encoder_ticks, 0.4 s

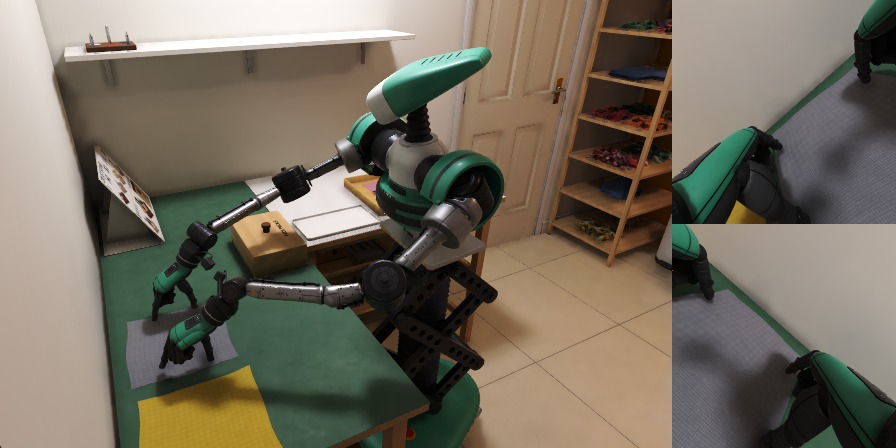R joints 73 12 -66 45 43 -52 29, 717 -93 22, 1 0 -100, 99 12 1, 62, tips 15 -6 124, 15 99 125, 6 44 74, -10 40 66, -21 39 60. L joints 64 17 -57 57 26 -51 37, 717 108 21, 14 0 -99, -99 6 -14, 65, tips 16 8 124, 15 -100 126, 6 -44 74, -10 -40 67, -21 -39 60. Torso joints 245. Base. Camera 734 998 815, -36 -81 -47, -91 41 0
2879,2187,1295,2563,2540,1460,2381,62,15,-6,124,15,99,125,6,44,74,-10,40,66,-21,39,60,2777,2238,1399,2701,2346,1469,2470,65,16,8,124,15,-100,126,6,-44,74,-10,-40,67,-21,-39,60,245,0,0,2048

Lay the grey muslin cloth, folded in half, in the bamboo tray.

2877,2184,1295,2557,2539,1464,2379,62,15,-6,124,15,99,125,6,44,74,-10,40,66,-21,39,60,2810,2203,1406,2624,2399,1451,2411,63,15,6,124,15,-100,126,6,-44,75,-10,-40,67,-21,-39,60,245,0,0,2048
